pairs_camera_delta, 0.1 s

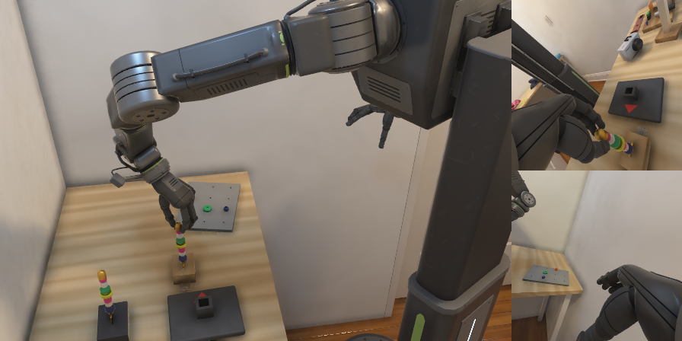R 278 -94 1329, -48 79 37, -76 -59 27, 81, tips 13 -10 103, 18 89 104, 3 90 105, -11 90 102, -24 88 86. L -167 117 1138, 0 83 56, -89 -25 37, 14, tips 13 -27 104, 20 -54 105, 5 -52 105, -8 -36 47, -18 -35 43. Base. Camera 882, -1 -82 -57

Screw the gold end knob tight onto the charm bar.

R: position x=+0 y=+0 z=+0 thumb thumb_x=+0 thumb_y=+0 thumb_z=+0 | L: position x=-1 y=+1 z=-1 rotation rx=+0.1 ry=-32.4 rz=-22.2 grip=+3 thumb thumb_x=+0 thumb_y=+1 thumb_z=+0 index index_x=+0 index_y=+0 index_z=+0 middle middle_x=+0 middle_y=-2 middle_z=+0 ring ring_x=+0 ring_y=+1 ring_z=+0 little little_x=+0 little_y=+0 little_z=+1 | base forward=+0 left=+0 turn_left=+0.0
